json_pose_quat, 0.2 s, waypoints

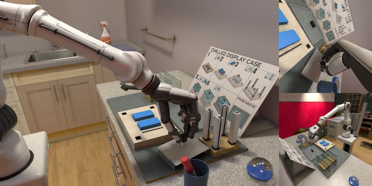R 649 -241 1002, 7 -42 -91, 99 17 0, 22, tips 22 46 177, 33 88 178, 9 88 178, -14 57 94, -30 55 85. Base. Camera 333 -742 1430, 29 86 -42, 94 -35 -6
{"arm": {"position": [0.649, -0.241, 1.002], "rotation": [0.167, 0.630, 0.745, -0.139], "gripper": 0.022, "thumb": [0.022, 0.046, 0.177], "index": [0.033, 0.088, 0.178], "middle": [0.009, 0.088, 0.178], "ring": [-0.014, 0.057, 0.094], "little": [-0.030, 0.055, 0.085]}, "base": [0.000, 0.000, 0.000]}

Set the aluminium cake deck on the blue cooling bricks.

{"arm": {"position": [0.649, -0.240, 0.998], "rotation": [0.165, 0.636, 0.742, -0.137], "gripper": 0.013, "thumb": [0.022, 0.050, 0.177], "index": [0.033, 0.084, 0.178], "middle": [0.009, 0.083, 0.178], "ring": [-0.014, 0.058, 0.094], "little": [-0.029, 0.055, 0.085]}, "base": [-0.001, 0.000, 0.000]}
